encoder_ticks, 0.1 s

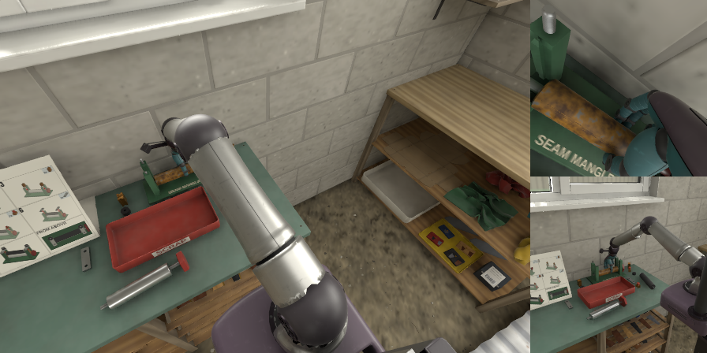R joints -9 68 -6 55 4 39 5, 722 90 51, -31 -1 -95, 95 0 -31, 33, tips 15 24 124, 24 71 125, 6 72 125, -10 40 62, -21 39 56. Torso joints 763. Base. Camera 11 118 803, 55 -30 -78, -47 -88 0
1941,2819,1985,2669,2091,2491,2109,33,15,24,124,24,71,125,6,72,125,-10,40,62,-21,39,56,763,0,0,2048

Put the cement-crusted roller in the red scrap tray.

1940,2811,1985,2671,2090,2496,2110,18,18,55,113,22,54,120,5,55,119,-10,41,60,-20,40,54,763,0,0,2048
